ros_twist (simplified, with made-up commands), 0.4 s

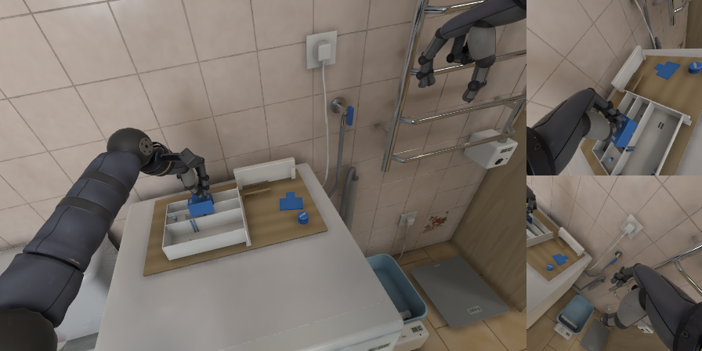R 474 -327 349, 0 0 -100, 100 0 0, 62, tips 15 8 124, 24 85 126, 6 85 125, -10 40 67, -21 39 60. L 700 110 122, -5 -3 -100, -75 66 2, 0, tips 15 -41 124, 24 -50 125, 5 -54 125, -10 -43 56, -22 -42 51. Base. Camera 183 99 548, 74 -22 -63, -38 -92 -12

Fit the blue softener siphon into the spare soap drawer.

right_twist: {linear: {x: 0.000, y: 0.000, z: 0.000}, angular: {x: 0.00, y: 0.00, z: 0.00}}
right_gripper: {position: 0.062}
right_thumb: {thumb_x: 0.000, thumb_y: 0.000, thumb_z: 0.000}
right_index: {index_x: 0.000, index_y: 0.000, index_z: 0.000}
right_middle: {middle_x: 0.000, middle_y: 0.000, middle_z: 0.000}
right_ring: {ring_x: 0.000, ring_y: 0.000, ring_z: 0.000}
right_little: {little_x: 0.000, little_y: 0.000, little_z: 0.000}
left_twist: {linear: {x: 0.005, y: 0.000, z: -0.023}, angular: {x: -0.03, y: -0.13, z: 0.00}}
left_gripper: {position: 0.000}
left_thumb: {thumb_x: -0.002, thumb_y: 0.007, thumb_z: 0.004}
left_index: {index_x: 0.001, index_y: 0.001, index_z: -0.001}
left_middle: {middle_x: 0.001, middle_y: -0.002, middle_z: 0.002}
left_ring: {ring_x: 0.000, ring_y: 0.000, ring_z: 0.000}
left_little: {little_x: 0.000, little_y: 0.000, little_z: 0.000}
cmd_vel: {linear: {x: 0.000, y: 0.000}, angular: {z: 0.000}}
